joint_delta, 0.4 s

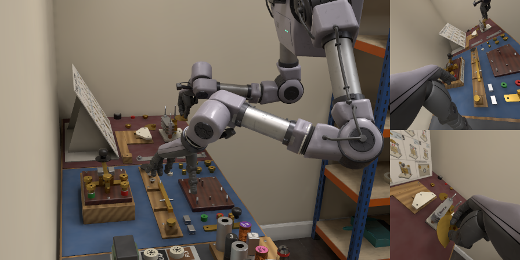R joints -16 9 110 -30 -83 76, 340 -416 129, 2 -5 -100, 32 -95 6, 11, tips 15 35 123, 22 60 124, 5 62 124, -12 43 56, -28 39 51. L joints -17 37 127 56 -68 -30, 368 289 189, 3 -4 -100, -64 77 -5, 96, tips 15 12 123, 26 -105 124, 5 -106 125, -16 -106 122, -40 -102 103. Torso joints 564. Base. Camera 390 1381 721, -5 -94 -34, -100 3 5

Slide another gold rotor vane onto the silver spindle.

R549636508630425522489t502523491i499490496m500487494r500500500l500500500 L499501500500500500500 B500500500
